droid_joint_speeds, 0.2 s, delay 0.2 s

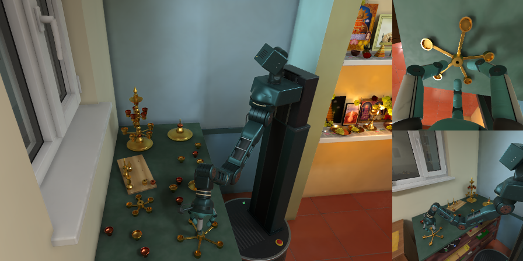R joints -27 49 84 17 -96 161, 564 280 75, -1 0 -100, -60 -80 1, 45, tips 0 -31 153, 27 15 152, -27 15 153. Torso joints 480. Base. Camera 980 967 1019, -41 -75 -51, -89 46 3

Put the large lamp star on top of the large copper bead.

[0.00, -0.01, -0.01, 0.00, 0.02, 0.00, 0.69, 0.000, 0.000, 0.000, 0.000, 0.000, 0.000, 0.000, 0.000, 0.000, 0.000, 0.000, 0.000, 0.00]
